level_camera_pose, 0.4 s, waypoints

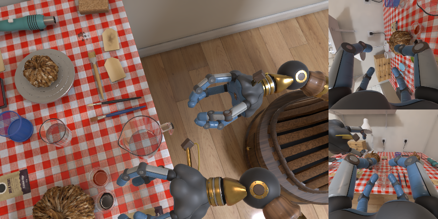R 107 741 230, -94 3 -34, -22 71 67, 55, tips 0 -39 178, 35 0 178, 0 35 178, -35 0 178. L -57 707 1, -94 34 -8, 18 66 73, 91, tips 0 55 179, 55 0 179, 0 -55 179, -55 0 179. Camera 970, 2 96 29, 100 -2 0
R527685308406503466478571567055t500500500i500500500m500500500r500500500 L486677250406534492518566573091t500500500i500500500m500500500r500500500

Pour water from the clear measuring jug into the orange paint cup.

R527695308406503466478571567054 L486686250406534492518566573091
